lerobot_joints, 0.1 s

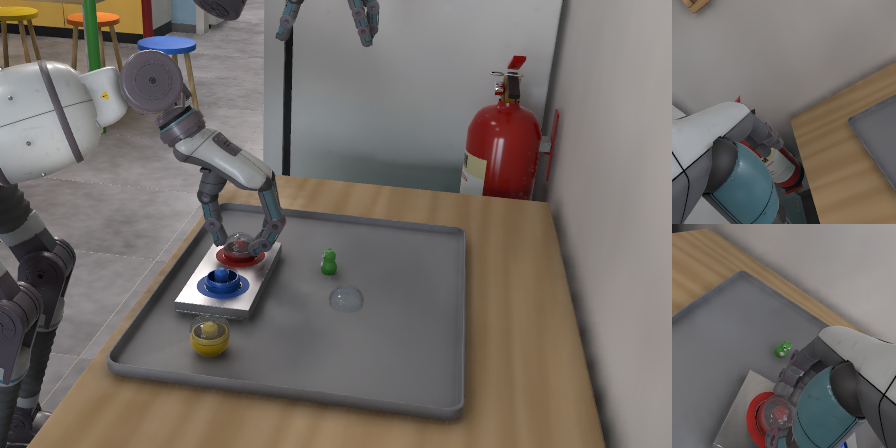R joints 12 40 -5 122 20 -74 35, 562 -357 816, 1 0 -100, 98 -17 1, 36, tips 21 28 153, 33 85 154, 8 84 154. L joints 71 21 -54 116 26 -107 60, 659 -32 1048, 0 0 -100, -100 0 0, 119, tips 21 14 152, 30 -130 154, 6 -130 154. Torso joints 510. Camera 719 -1364 1324, -2 90 -43, 100 4 5
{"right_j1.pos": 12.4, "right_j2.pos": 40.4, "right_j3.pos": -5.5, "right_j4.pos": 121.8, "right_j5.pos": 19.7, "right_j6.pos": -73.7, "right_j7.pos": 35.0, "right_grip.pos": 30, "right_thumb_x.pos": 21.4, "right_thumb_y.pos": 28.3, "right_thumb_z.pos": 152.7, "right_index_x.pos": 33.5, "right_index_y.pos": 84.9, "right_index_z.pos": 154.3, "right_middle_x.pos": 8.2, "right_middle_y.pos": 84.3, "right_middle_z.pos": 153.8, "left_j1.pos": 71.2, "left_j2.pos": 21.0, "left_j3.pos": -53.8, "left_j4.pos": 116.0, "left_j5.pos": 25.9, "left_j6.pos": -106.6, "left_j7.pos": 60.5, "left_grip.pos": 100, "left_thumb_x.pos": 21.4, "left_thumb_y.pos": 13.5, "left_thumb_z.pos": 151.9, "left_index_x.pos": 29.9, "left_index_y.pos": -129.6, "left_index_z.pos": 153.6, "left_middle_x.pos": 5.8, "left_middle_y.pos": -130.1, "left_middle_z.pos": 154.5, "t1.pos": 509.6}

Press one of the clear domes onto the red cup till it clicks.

{"right_j1.pos": 12.4, "right_j2.pos": 40.6, "right_j3.pos": -5.3, "right_j4.pos": 122.3, "right_j5.pos": 20.2, "right_j6.pos": -74.4, "right_j7.pos": 35.0, "right_grip.pos": 17, "right_thumb_x.pos": 23.5, "right_thumb_y.pos": 46.1, "right_thumb_z.pos": 149.9, "right_index_x.pos": 32.4, "right_index_y.pos": 76.6, "right_index_z.pos": 152.6, "right_middle_x.pos": 8.2, "right_middle_y.pos": 75.9, "right_middle_z.pos": 151.6, "left_j1.pos": 71.4, "left_j2.pos": 21.0, "left_j3.pos": -53.7, "left_j4.pos": 116.2, "left_j5.pos": 26.0, "left_j6.pos": -106.8, "left_j7.pos": 60.5, "left_grip.pos": 100, "left_thumb_x.pos": 21.4, "left_thumb_y.pos": 13.5, "left_thumb_z.pos": 151.9, "left_index_x.pos": 29.9, "left_index_y.pos": -129.6, "left_index_z.pos": 153.6, "left_middle_x.pos": 5.8, "left_middle_y.pos": -130.1, "left_middle_z.pos": 154.5, "t1.pos": 508.8}
